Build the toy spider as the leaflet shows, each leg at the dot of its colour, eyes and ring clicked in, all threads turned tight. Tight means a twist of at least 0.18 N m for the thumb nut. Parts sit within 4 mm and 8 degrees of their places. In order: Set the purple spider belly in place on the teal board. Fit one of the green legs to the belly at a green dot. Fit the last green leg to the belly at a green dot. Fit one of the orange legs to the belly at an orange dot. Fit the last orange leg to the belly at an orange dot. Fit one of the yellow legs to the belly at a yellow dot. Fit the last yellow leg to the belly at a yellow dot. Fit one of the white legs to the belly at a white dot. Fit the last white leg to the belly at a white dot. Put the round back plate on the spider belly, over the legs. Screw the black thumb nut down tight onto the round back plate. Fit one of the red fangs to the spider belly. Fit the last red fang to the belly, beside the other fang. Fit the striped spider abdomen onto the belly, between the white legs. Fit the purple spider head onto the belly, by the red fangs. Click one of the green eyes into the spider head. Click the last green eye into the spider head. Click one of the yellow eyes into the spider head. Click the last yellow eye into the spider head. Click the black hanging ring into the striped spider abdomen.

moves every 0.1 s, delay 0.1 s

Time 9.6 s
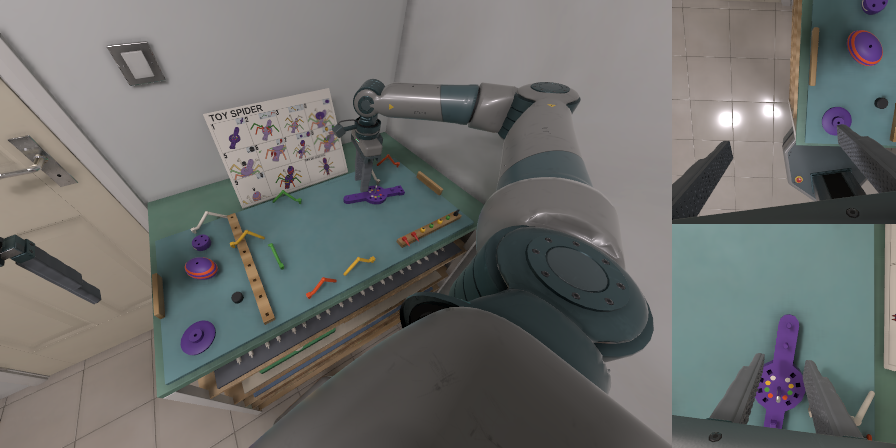C549 R523628401500600500475500597048e600553363 L395591277500600500578500563128e348542208 E461549

R500509499
R500519499
R500527499
R499528499
R499526499
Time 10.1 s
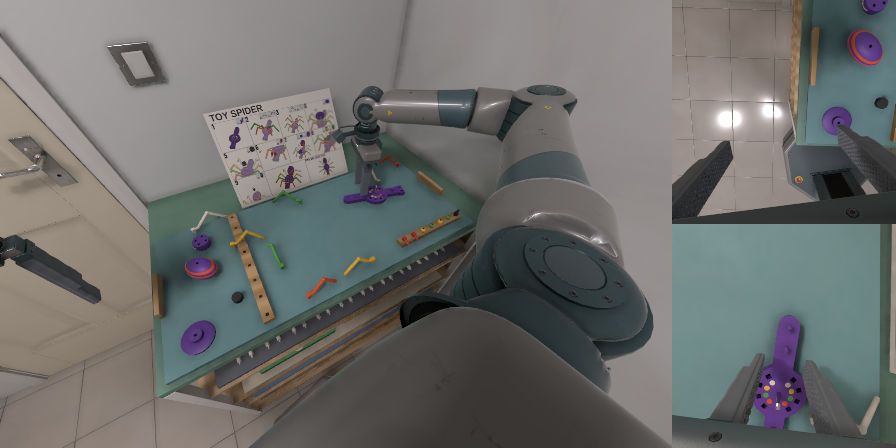C549 R523633401500600500475500597048e599555363 L395591277500600500578500563128e348542208 E461549

R500521499
R500515498
R500509498
hold
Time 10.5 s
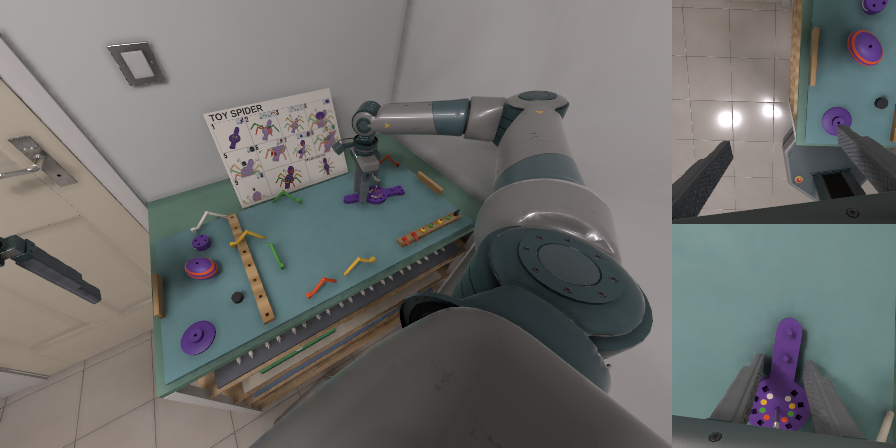C549 R523641401500600500475500597048e598557364 L395591277500600500578500563128e348542208 E461549

R500501499
hold
R500499499500500500460
R500499499500500500460
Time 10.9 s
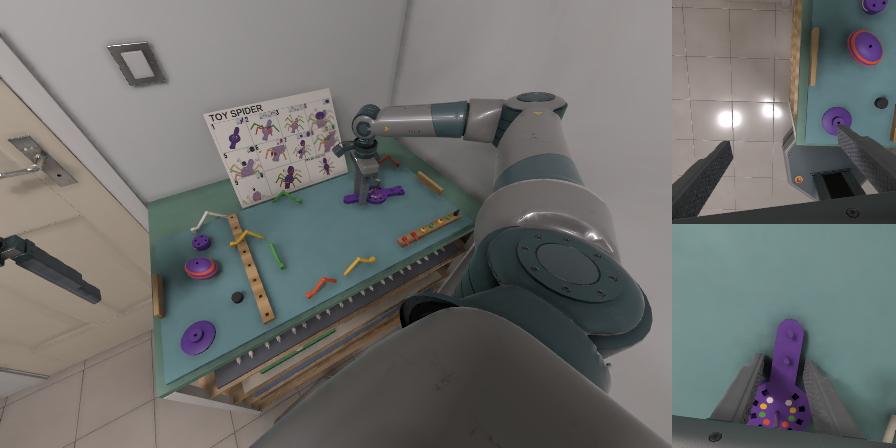C549 R523642401500600500475500597048e598557364 L395591277500600500578500563128e348542208 E461549

R500499499500500500470
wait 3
R500489499
R500478499
R498461496500499500500
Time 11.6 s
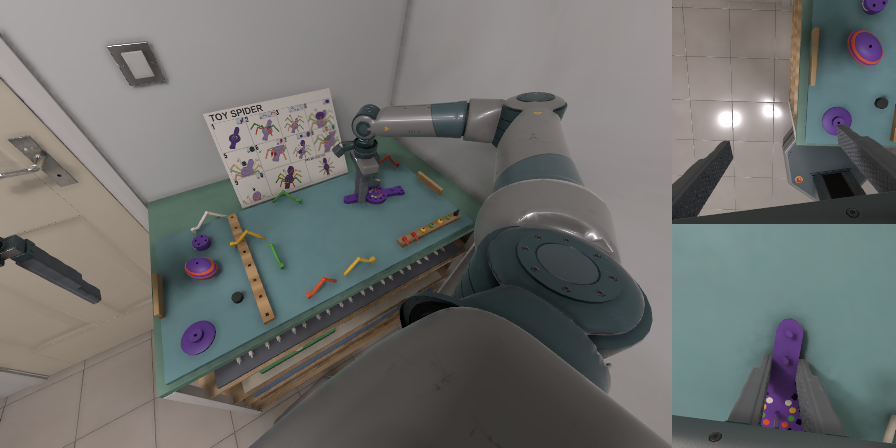C549 R523642401500600500475500597029e598557364 L395591277500600500578500563128e348542208 E461549

R494452491500498500500e500485501
R486453481500496500500
R478464470500493499500
R468479458500490499500
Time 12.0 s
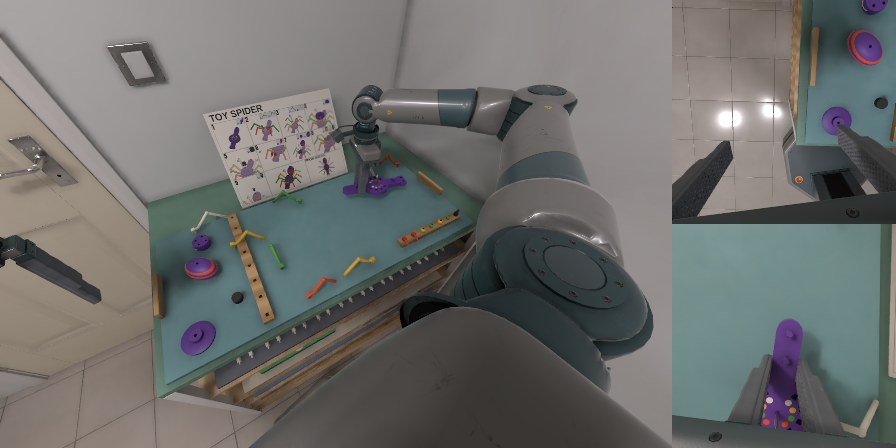C549 R521629399499600500473500596029e599553363 L395591277500600500578500563128e348542208 E461549

R461489450500488499500
R457496446500487500500
R458500445499487500500e467499516
R462509450499488500500e466501515
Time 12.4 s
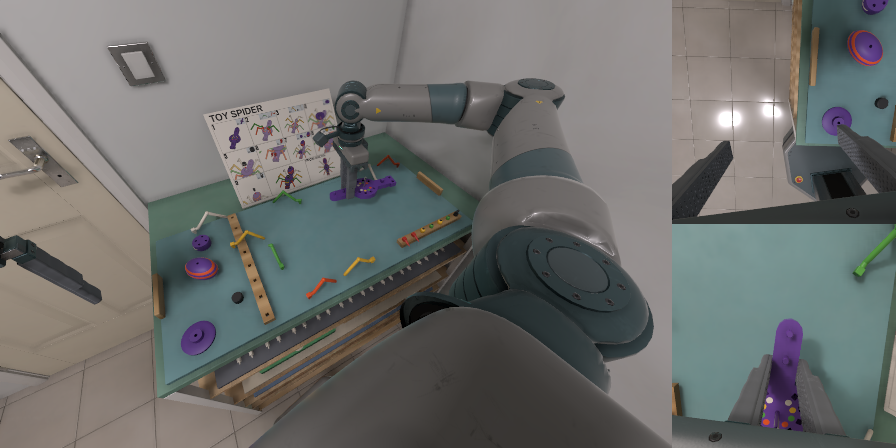C549 R509624384500600501461499592029e593552367 L395591277500600500578500563128e348542208 E461549

R467520457499490500500
R476531468500493500500
R484537478500495500500
R491533487
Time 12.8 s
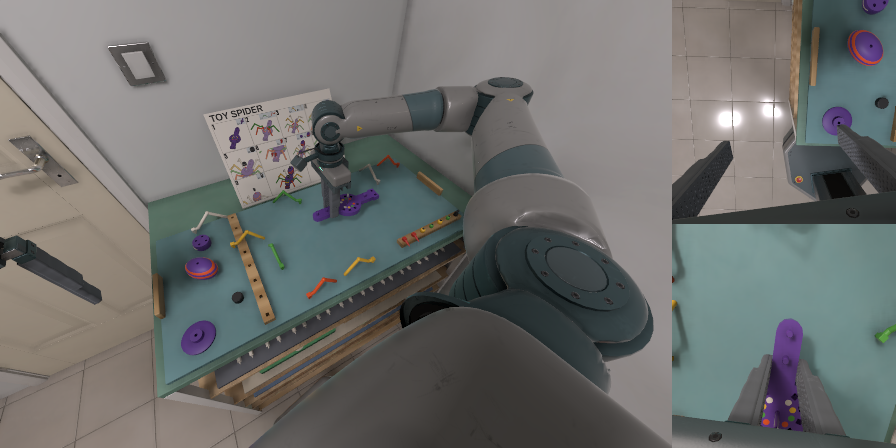C549 R498629369500600500450500587029e583554371 L395591277500600500578500563128e348542208 E461549

R496524494
R499513498
hold
hold
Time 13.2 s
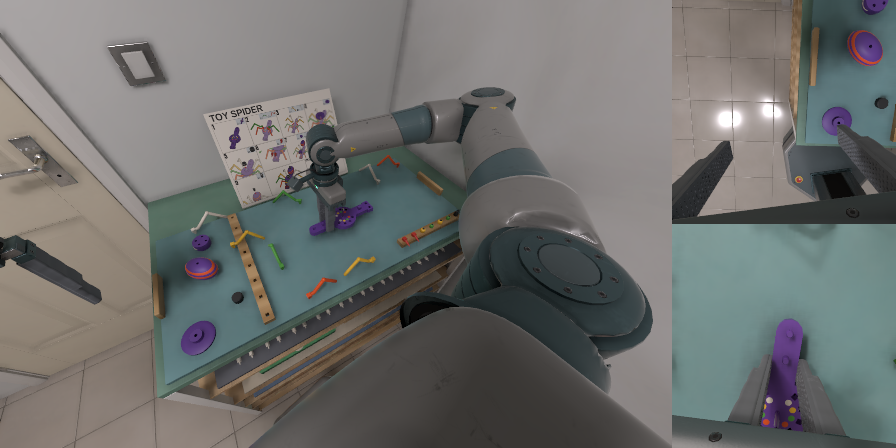C549 R496639366500600500448500586029e579558372 L395591277500600500578500563128e348542208 E461549

hold
hold
R501500499
R501502499
R500504498
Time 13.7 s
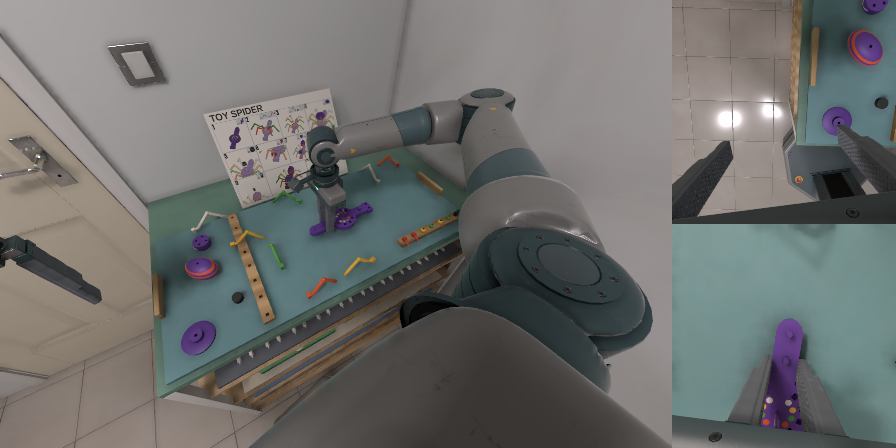C549 R496640366500600500448500586029e580559372 L395591277500600500578500563128e348542208 E461549

R500505499
R500505499
R500503499501501500500
R500502499
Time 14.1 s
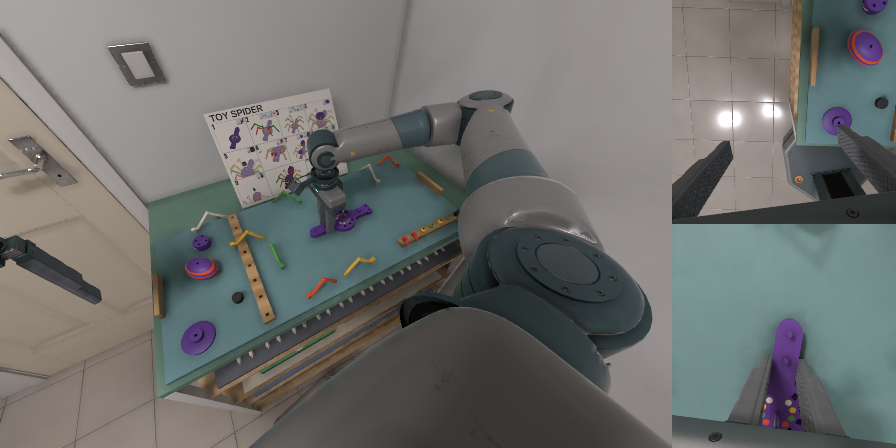C549 R496642366500600500448500586029e579560372 L395591277500600500578500563128e348542208 E461549

R500501499
R500501499
hold
hold
R501500499500500499510
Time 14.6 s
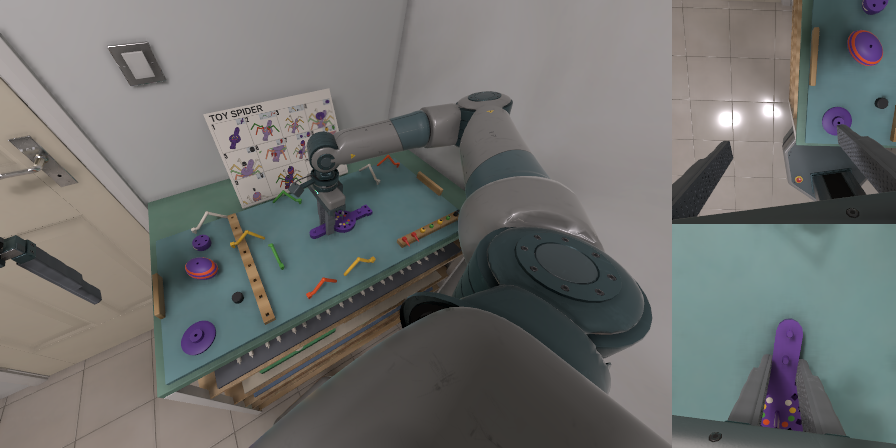C549 R496642366500600501449499586029e579560372 L395591277500600500578500563128e348542208 E461549

R501500499500500500508
hold
hold
hold
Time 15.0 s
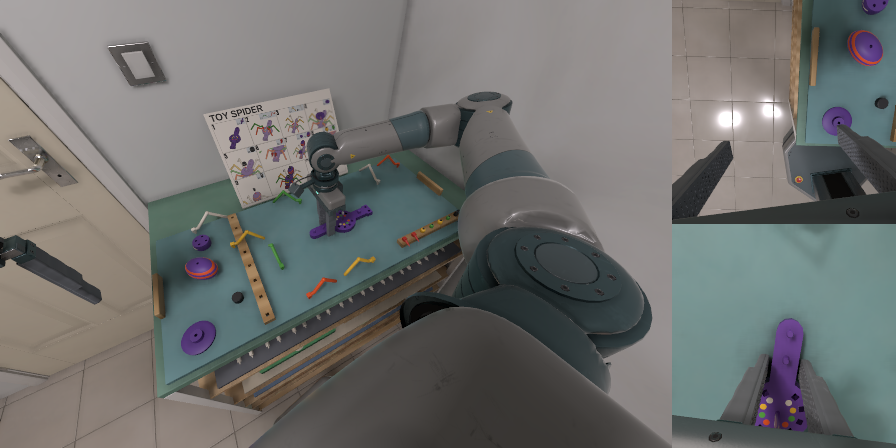C549 R496643366500600500449500586037e579560372 L395591277500600500578500563128e348542208 E461549

hold
R500488499
R500476499500499500500
R497460496500495500500e498480502
R493453492500489500500
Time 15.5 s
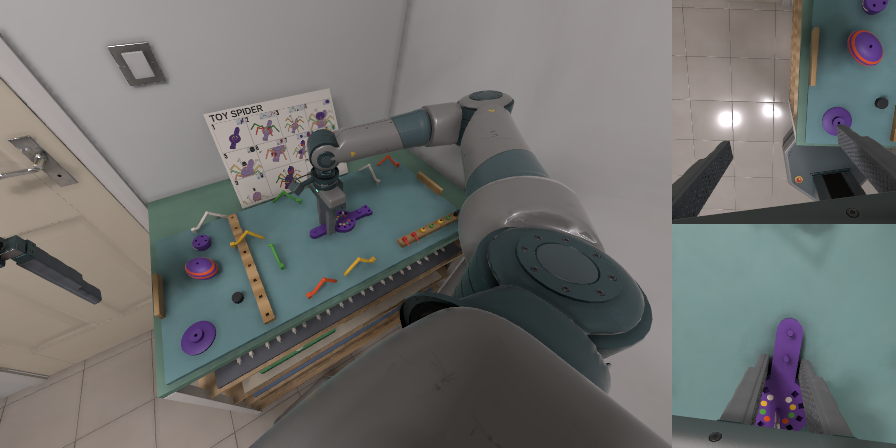C549 R496640366500600501449499586037e580559372 L395591277500600500578500563128e348542208 E461549

R484458483500477499500
R475470474500464499489
R466483466500451499500
R460492461501443499500
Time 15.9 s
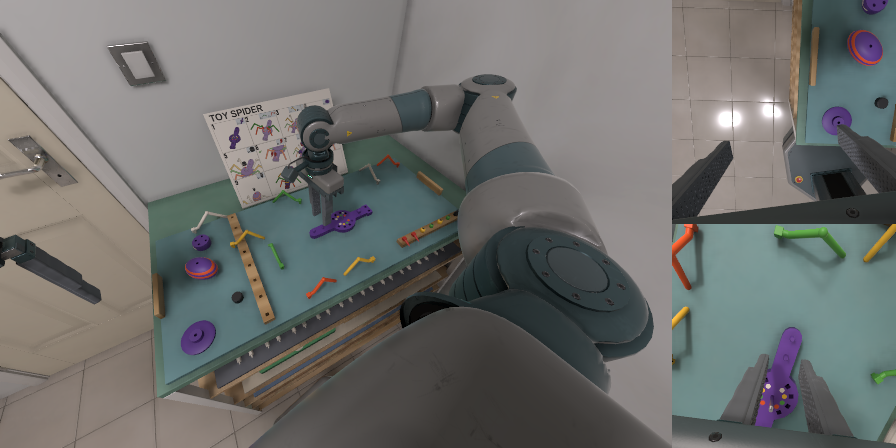C549 R491626362500600501431499572036e575552374 L395591277500600500578500563128e348542209 E461549

R457497457501438499500e440497510
R457499456501437500500e438497507
R459499458501439500500e439497504
R461499460500443500500e445500502
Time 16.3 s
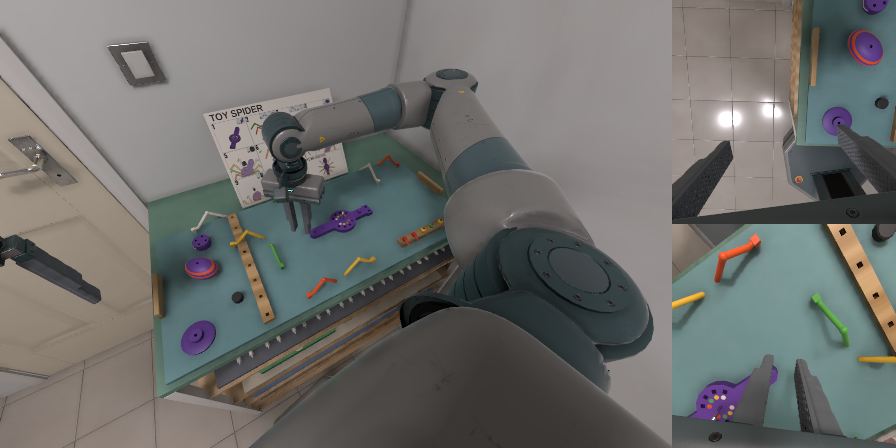C549 R478624349500600502401500512026e557551377 L395591277500600500577500563128e348542208 E461549

R467500466500452500500e452500500
R474502474500462500500
R484502483500476501500
R492503490500486501500
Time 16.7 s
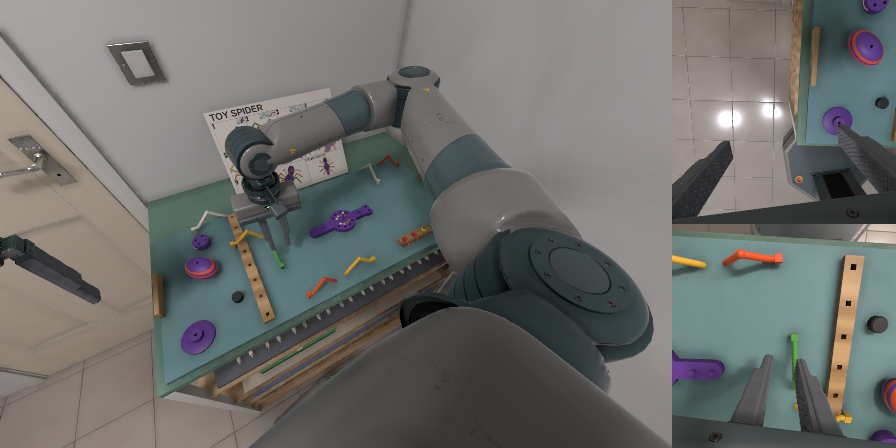C549 R466624337500600502411501455026e540551377 L395591277500600500577500563128e348542209 E461549

hold
R500501498
hold
hold
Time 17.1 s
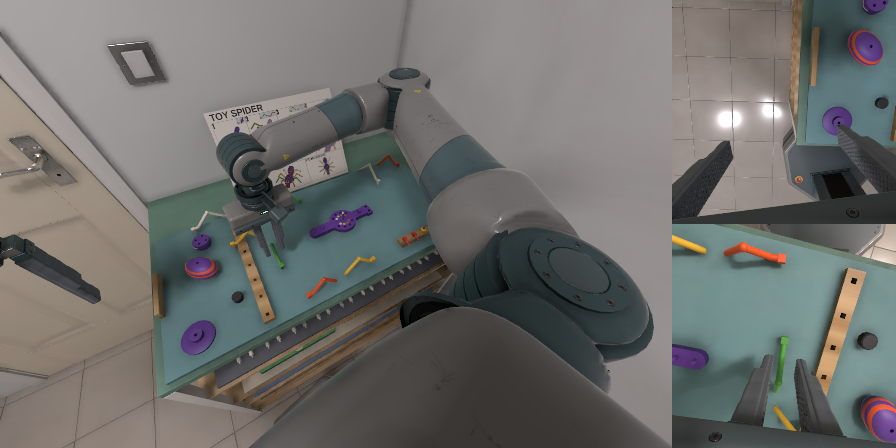C549 R464625335498600502417500444026e537551377 L395591277500600500578500563128e348542208 E461549

hold
hold
hold
R502499500
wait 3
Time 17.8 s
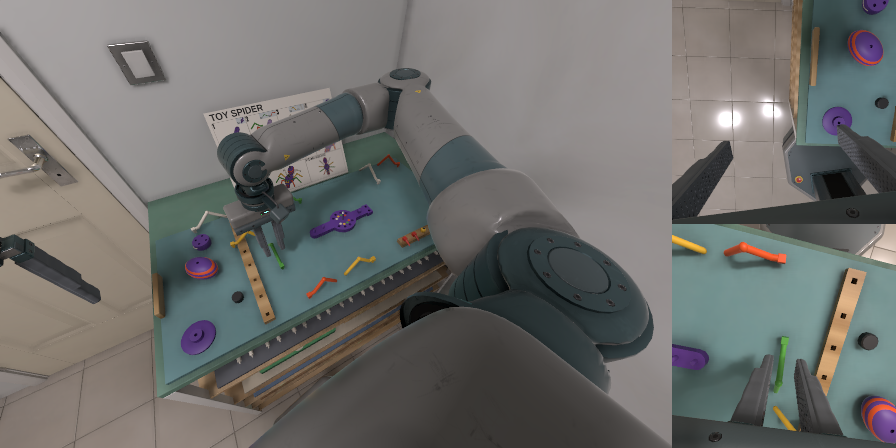C549 R464626335498600502417500444026e537551377 L395591277500600500578500563128e348542208 E461549

R501509501500501500500
R501519502500502500500
R502527502
R502529501
R501526500
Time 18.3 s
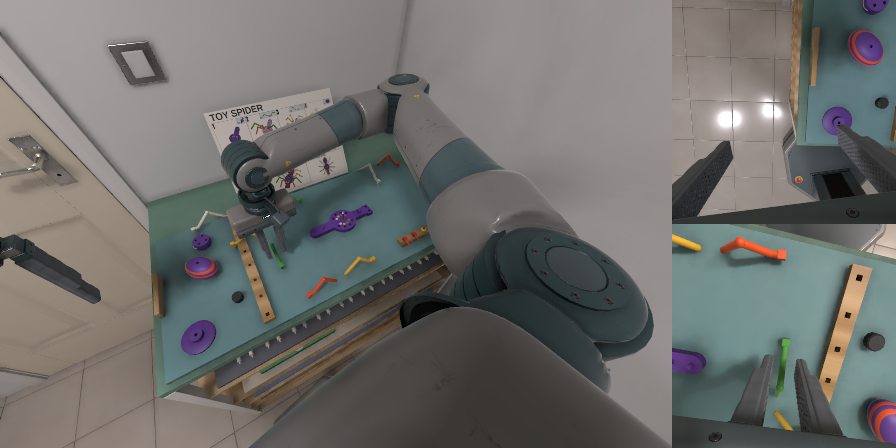C549 R464630335499600502416500445026e537555377 L395591277500600500578500563128e348542209 E461549

R501521499
R500514500
R501510499
hold
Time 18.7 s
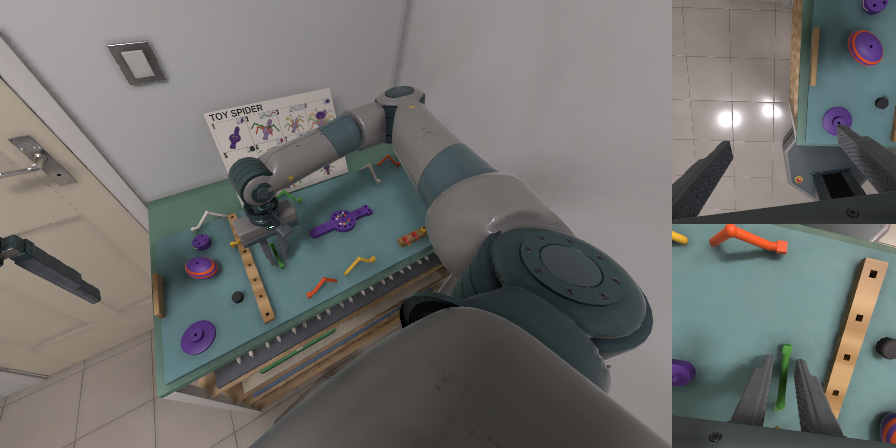C549 R464638335499600502416500446026e537560377 L395591277500600500578500563128e348542208 E461549

hold
hold
R501499499500500500474
hold
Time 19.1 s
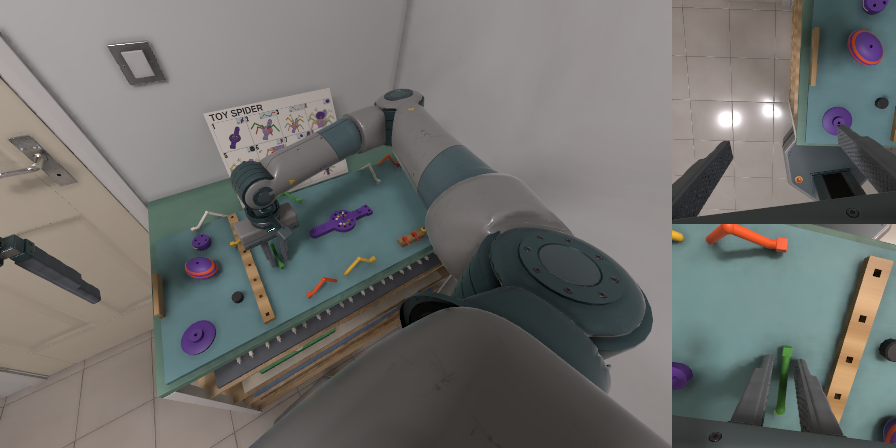C549 R464640335499600502416500446026e537561377 L395591277500600500578500563128e348542208 E461549

hold
hold
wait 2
R500490500
R501479500
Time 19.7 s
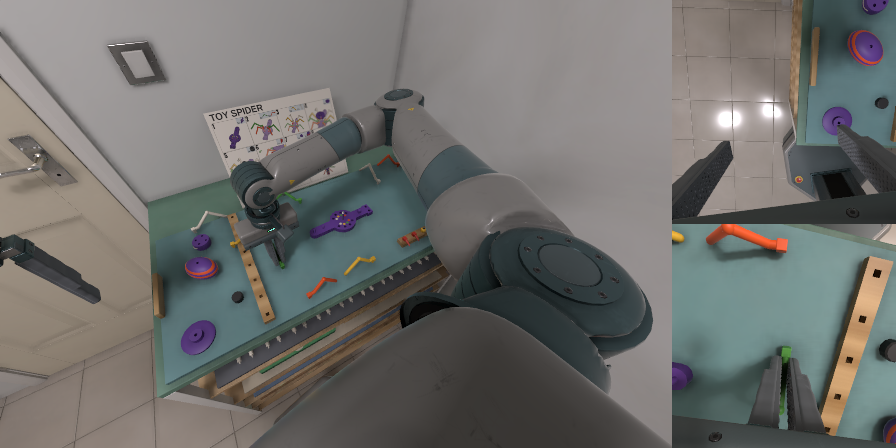C549 R464640335499600502416500446008e537561377 L395591277500600500578500563128e348542208 E461549

R502464502500501500500e502477501
R506455506e508471502
R513456515500503500500e520471502 Le500501501
R522464524500505499500
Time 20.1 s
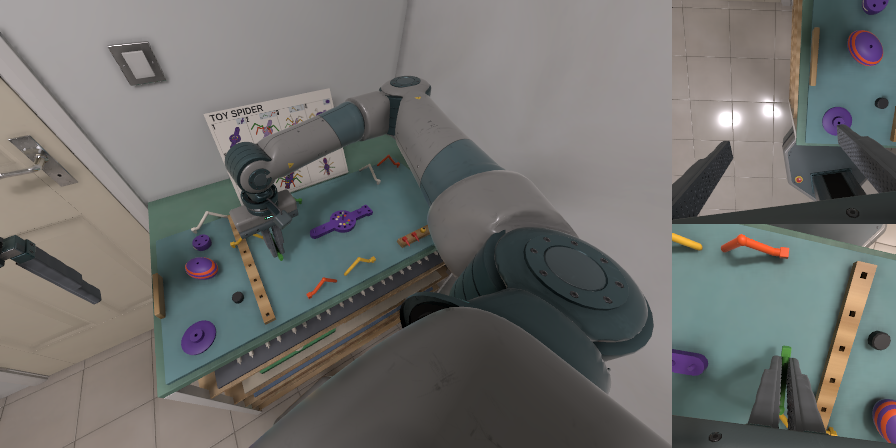C549 R465629337498600502416500446008e539555377 L395591277500600500578500563128e348542208 E461549

R532478536499507499500
R539488545499509499500
R543496550499510500500
R544498552500510500500
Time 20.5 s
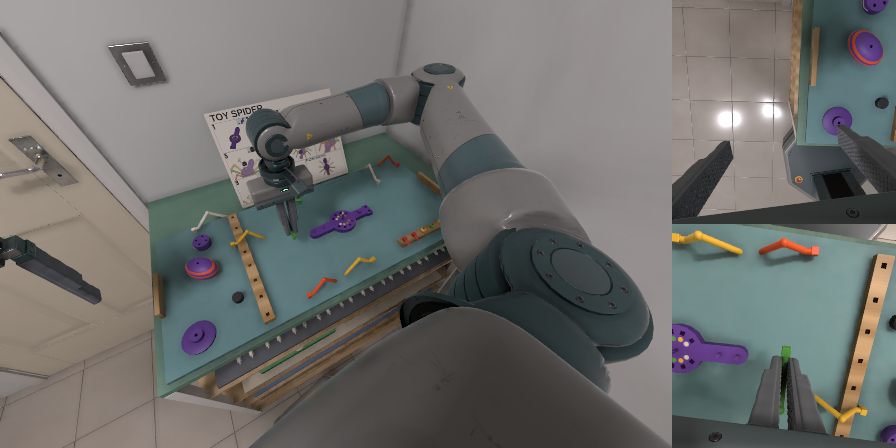C549 R475621349499600501411500454008e553549377 L395591277500600500578500563128e348542208 E461549

R545499552500510499500
R545499553500510499500e550500489
R544499552500510499500e545500488
R543501551500510499500e540499488
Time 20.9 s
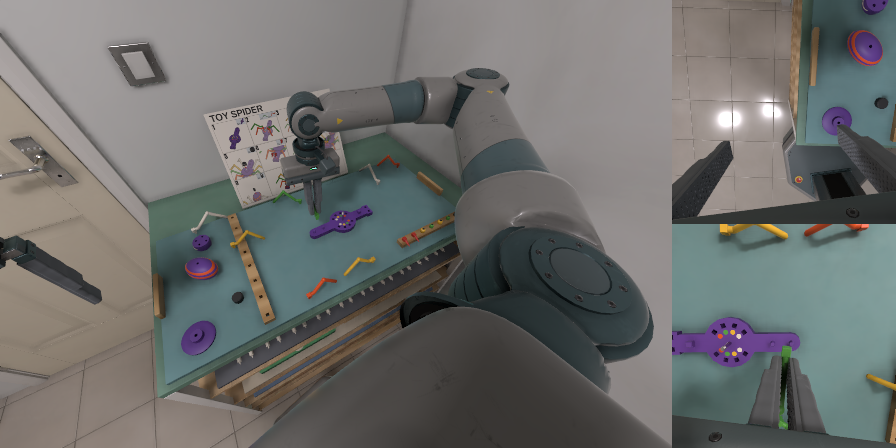C549 R489622367500600500407500464008e572551374 L395592277500600500578500563128e348543208 E461549

R539508545500509499500
R533516539500508500500
R525527528501506500500
R517533519501504500500
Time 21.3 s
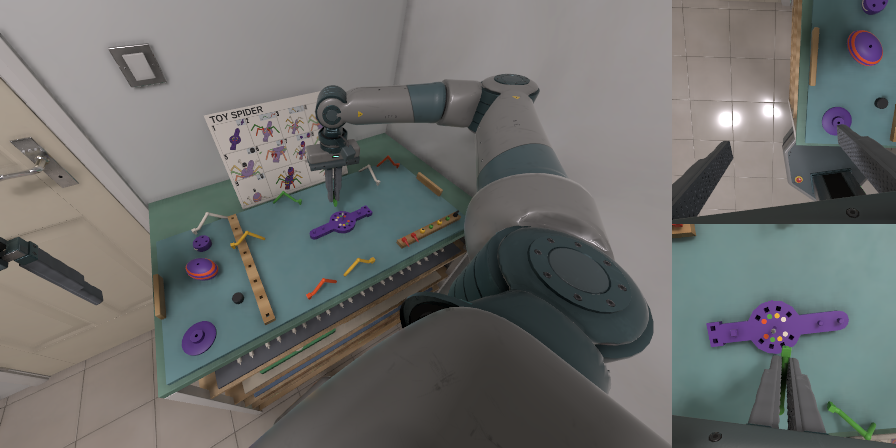C549 R502626382500600499403500474008e585552370 L395592277500600500578500563128e348543208 E461549

R510530510
R504522504
hold
R500504499
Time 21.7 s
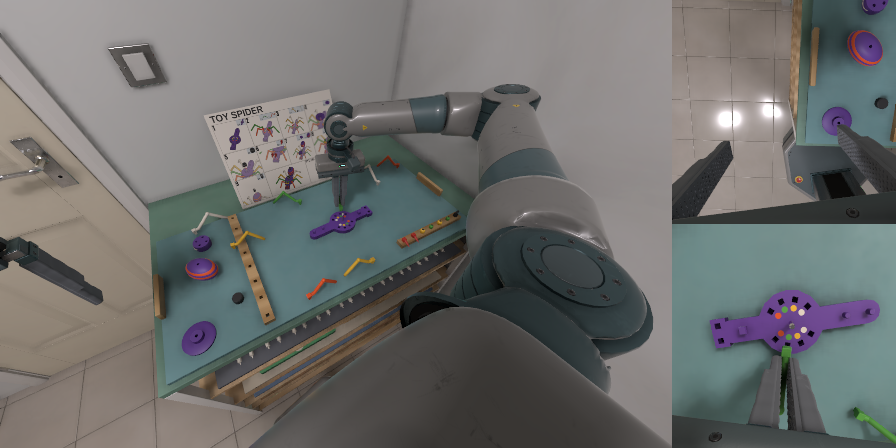C549 R505635386500600500403500476008e588556369 L395592277500600500577500563128e348543208 E461549

hold
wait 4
R499499499
hold
hold
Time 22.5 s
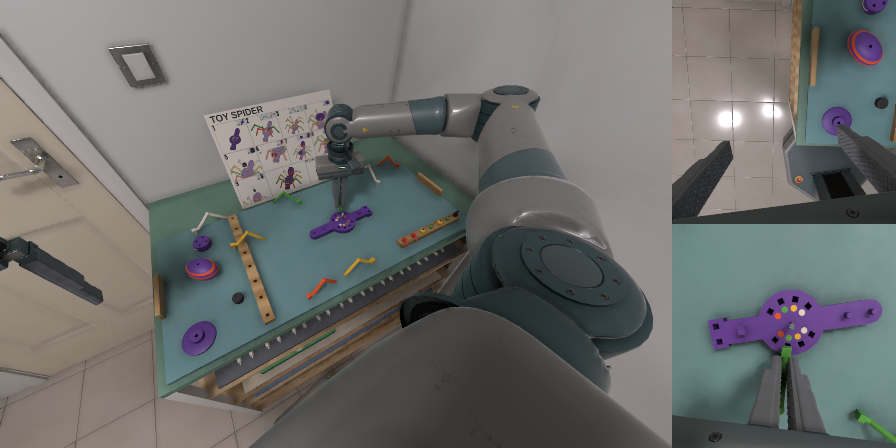C549 R505636386500600500403500476008e588556369 L395592277500600500578500563128e348543208 E461549

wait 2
R500500498
R500502498
R500504498501500500500
R500505499
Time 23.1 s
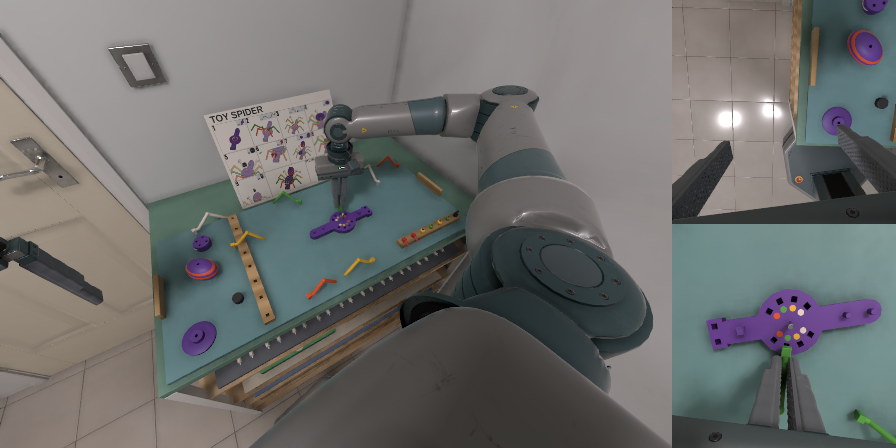C549 R505636386500600500403500476008e587556369 L395592277500600500578500563128e348543208 E461549

R500506499
R500506499
R500507499
R500505499
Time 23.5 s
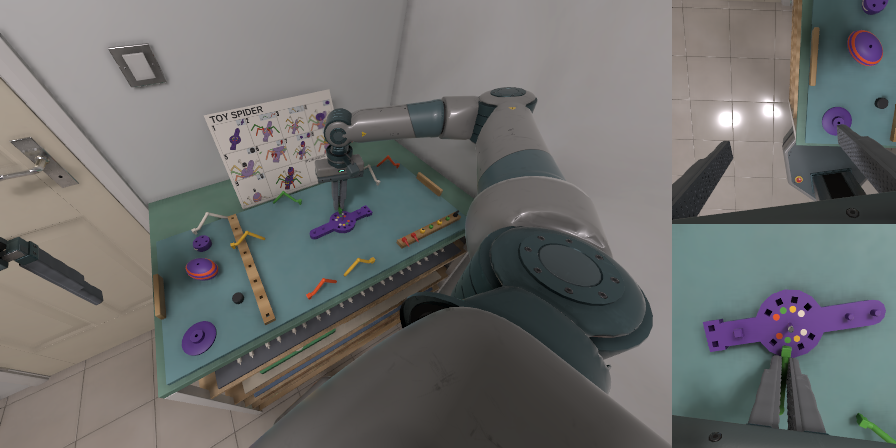C549 R505639385500600500403500476008e587557369 L395592277500600500578500563128e348543208 E461549

R500503499
hold
hold
R500499499500500500510
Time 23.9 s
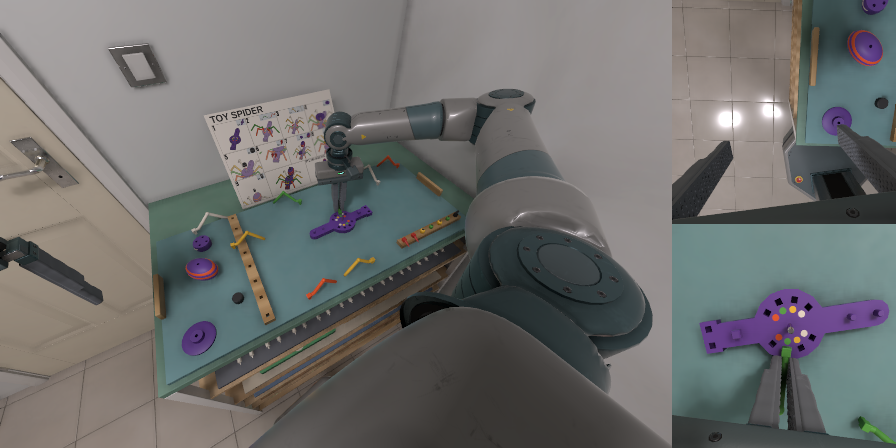C549 R505640385500600500403500476008e587558369 L395592277500600500578500563128e348543208 E461549

R500499499500500500508
hold
hold
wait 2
R500489499
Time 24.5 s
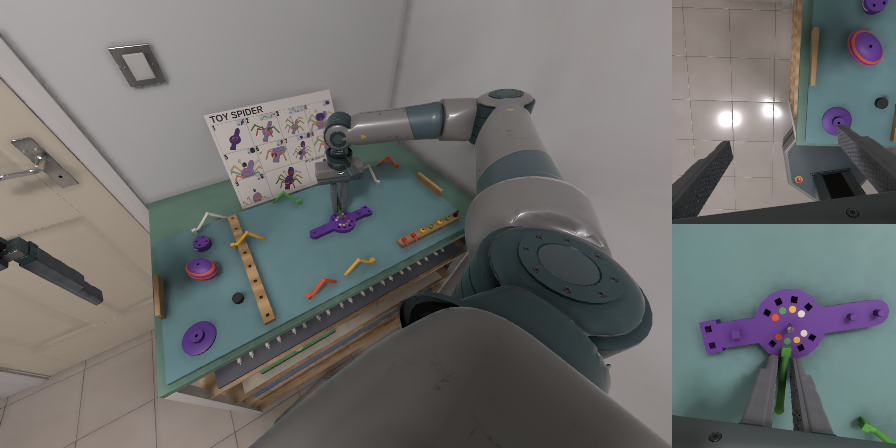C549 R505640385500600500403500476016e587558369 L395592277500600500578500563128e348543208 E461549

R500479499
R497465500500504500500
R493460500500511500500e494485504
R484465502500523500500e484485506
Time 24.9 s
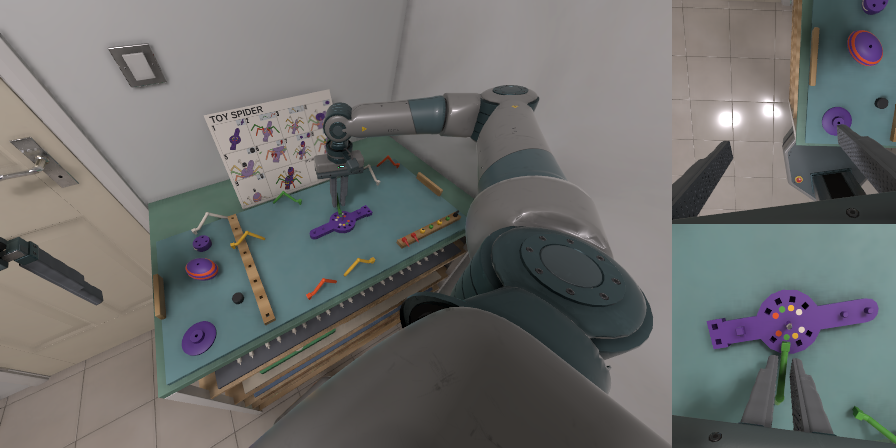C549 R504633386500600500402500479016e587556369 L395592277500600500578500563128e348543208 E461549

R475476504499535500511
R467487506499547500500
R462494508499555500500
R459498508499559500500
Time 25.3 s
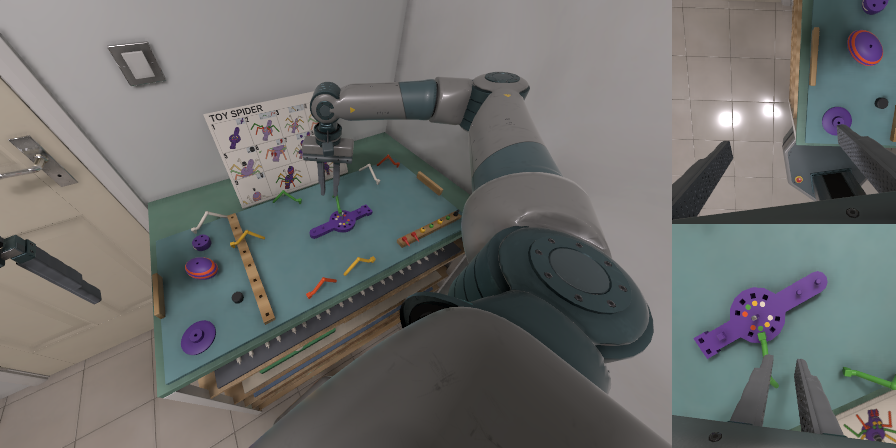C549 R496625388500600500402500520027e581551372 L395591277500600500577500563128e348542208 E461549

R458499508500560501500e459500510
R458499508500560501500e459499509
R459499508500560501500e460500508
R460498508500558501500e460501506
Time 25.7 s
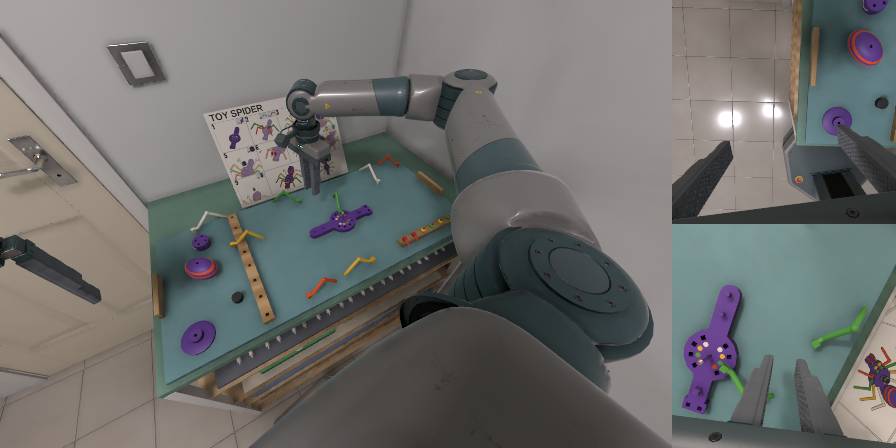C549 R482624390499600499437501578027e568551375 L395591277500600500578500563128e348542208 E461549

R463499508501554501500e463502505
R470500507501545501500e469502503
R477501505501534501500e476502502
R486503503501522501500e485503501
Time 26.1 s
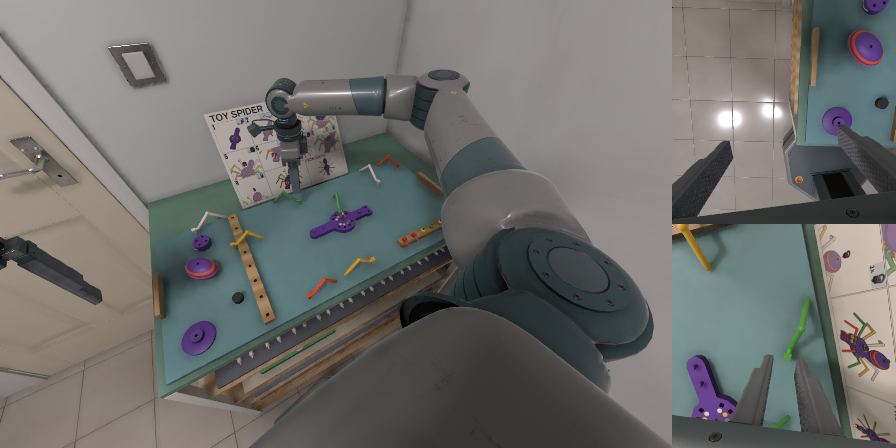C549 R470625393498600499492501600027e556552377 L395592277500600500578500563128e348542208 E461549

R493503501501512501500e491503501
Re496503500
R499501499
hold
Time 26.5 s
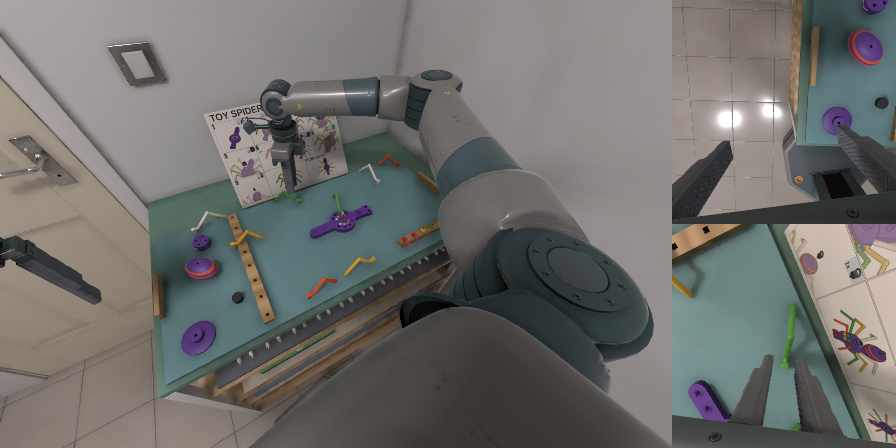C549 R467626394498600500507500600027e553552377 L395591277500600500577500563128e348542208 E461549

hold
hold
R500508500
R500518501500499500500
R500526502
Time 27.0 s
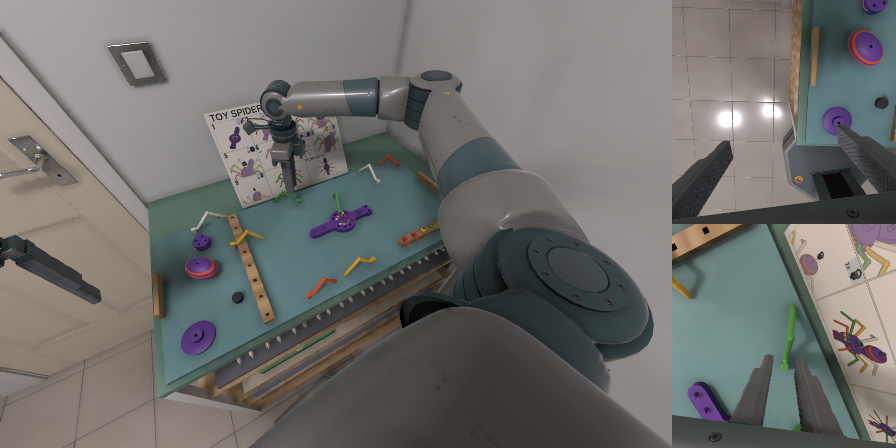C549 R467626394497600500507500600027e552553377 L395591277500600500578500563128e348542208 E461549

R500528502
R500525501
R501521499
R501514499
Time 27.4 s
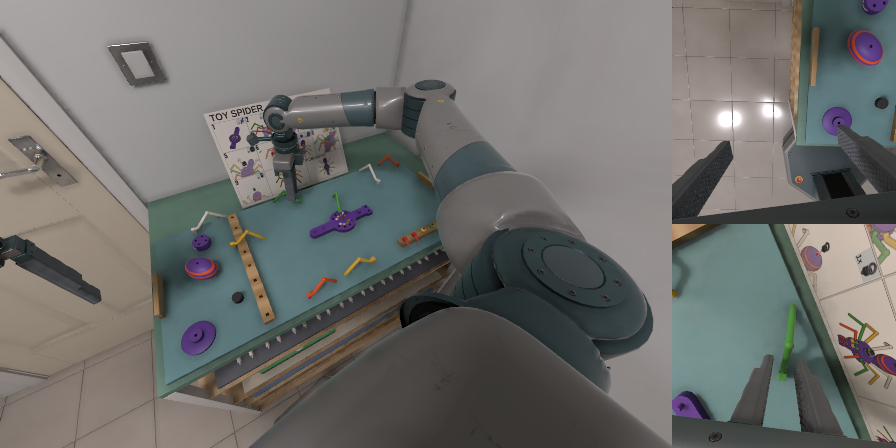C549 R467636395498600500506500600027e551557377 L395591277500600500578500563128e348542208 E461549

R501509499
hold
hold
hold
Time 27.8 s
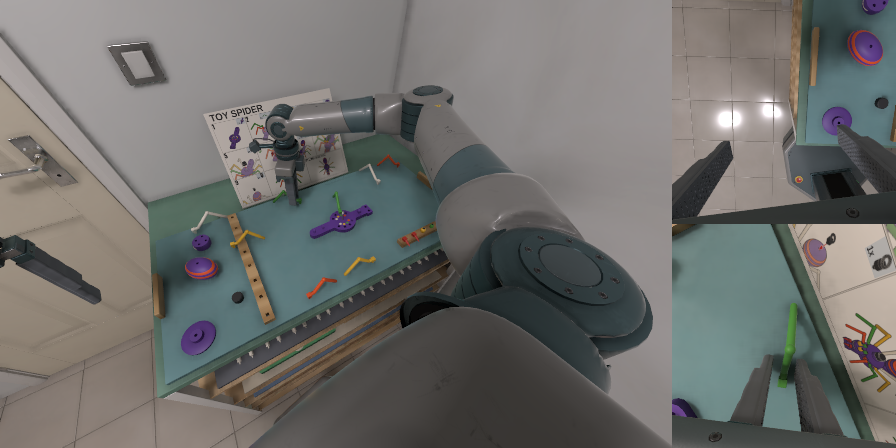C549 R467640395498600500506500600027e551559377 L395591277500600500578500563128e348542208 E461549

R500499499500500500473
hold
hold
hold
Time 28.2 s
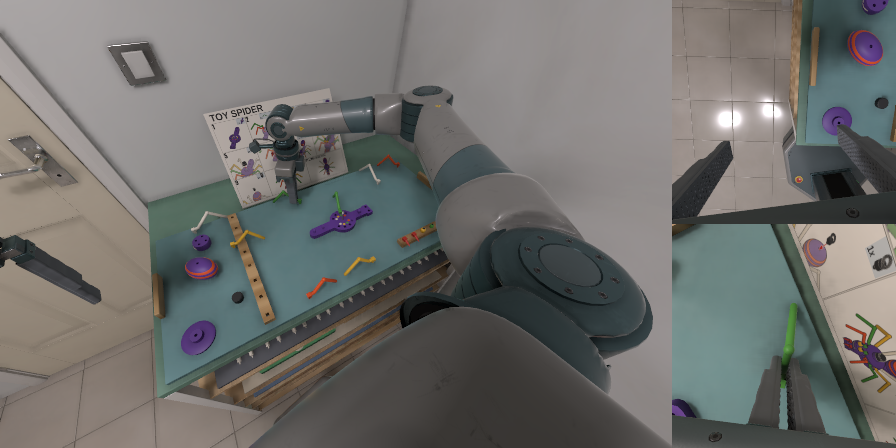C549 R467640395498600500506500600008e551559377 L395591277500600500578500563128e348542208 E461549

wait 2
R501489499
R501477499500499500500
R503461498500496500500e503480501 Le500500501
R507452496500491500500e507477501
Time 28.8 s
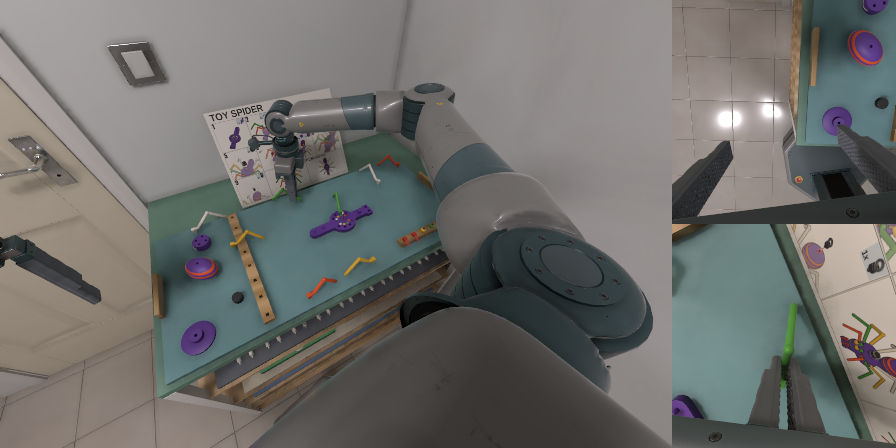C549 R467636395498600500505500600008e552558377 L395591277500600500578500563128e348542208 E461549

R515455490500480500500e515478499
R524466485500468499500e522484498
R534480479500455499500
R540490476500446499500
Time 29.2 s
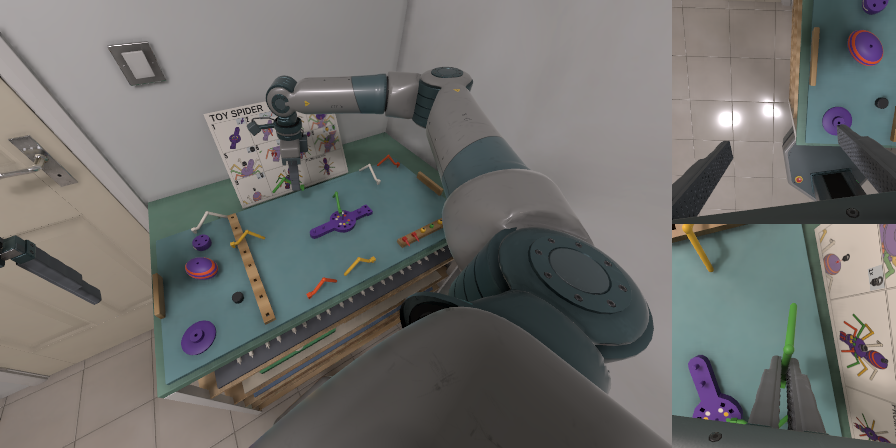C549 R472622392498600500480499598008e557551377 L395591277500600500578500563128e348542208 E461549

R543497474500441499500
R544499473500439499500
R544500473500438498500
R544500473500438498500e539499489
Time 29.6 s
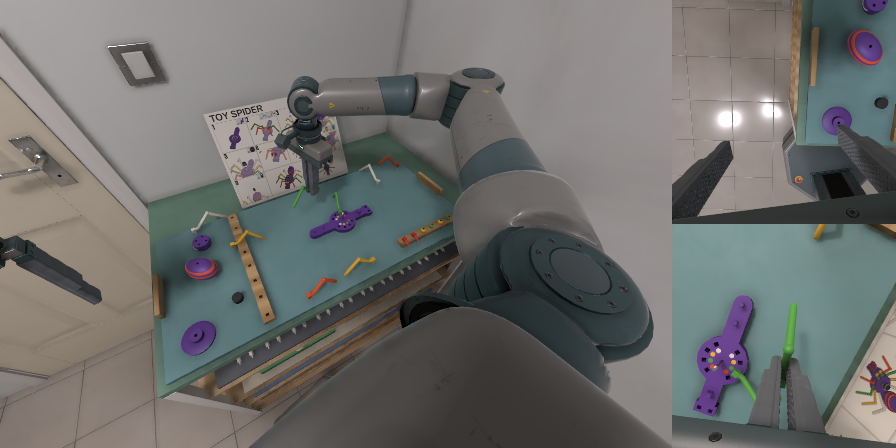C549 R486621383498600500423499564008e570551375 L395591277500600500578500563128e348542208 E461549

R544499473500438499500
R544499473500438499500
R544499473500438499500
R543500473500439499500
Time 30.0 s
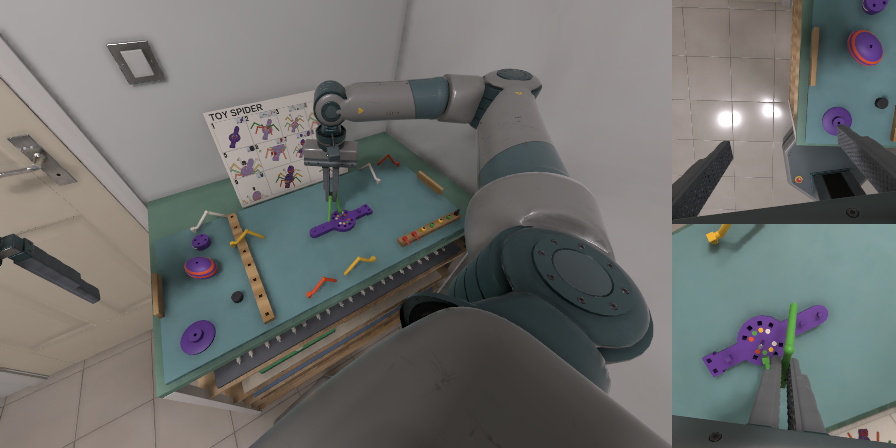C549 R501620375499600500400499497008e585550370 L395591277500600500577500563128e348542208 E461549

R540506475500444499500e536502483
R534514478500452500500
R526526483500463500500
R518534488500474500500
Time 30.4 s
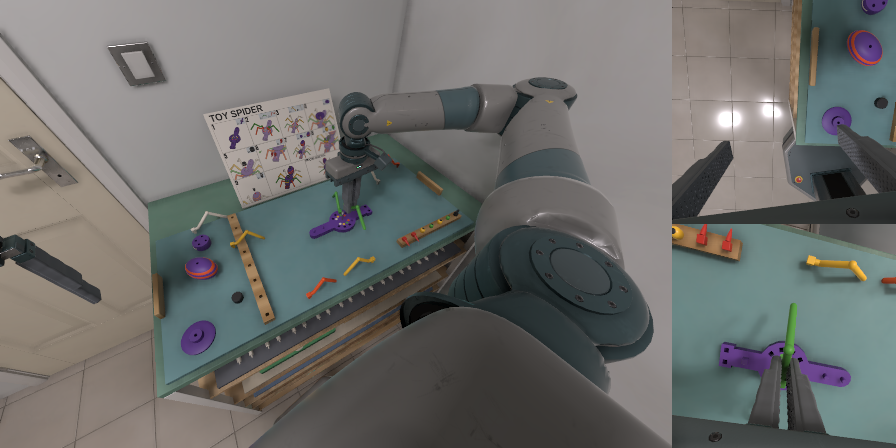C549 R514624367499600500421500439008e598552364 L395591277500600500578500563128e348542209 E461549

R510532493500485500500
R505524496
R502513498
hold
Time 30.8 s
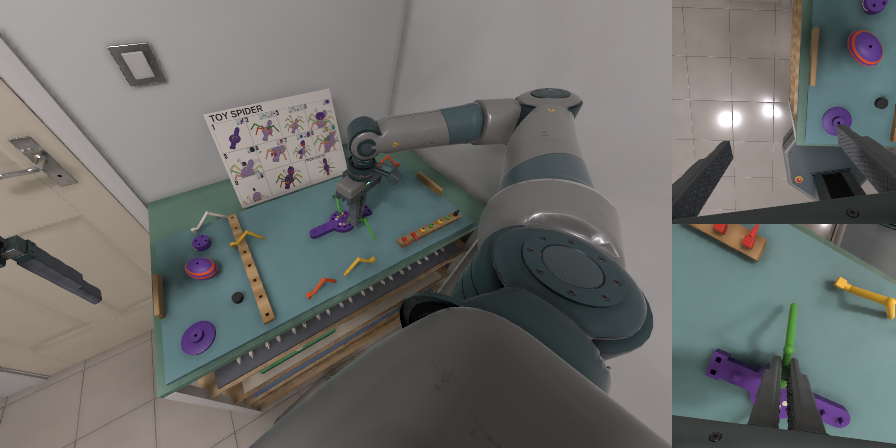C549 R517634365499600500433499426008e602555362 L394591277500600500578500563128e348542208 E461549

R500501499
hold
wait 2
R500500499501500500500
R500501499502499499500
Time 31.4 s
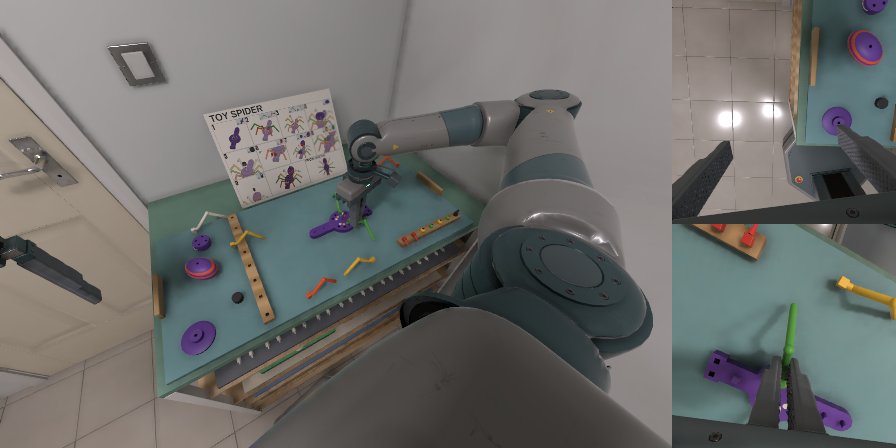C549 R517635365499600500433499426008e602556362 L395591277500600500578500563128e348542208 E461549

R500504499
R500505499
R500506499
R500506499
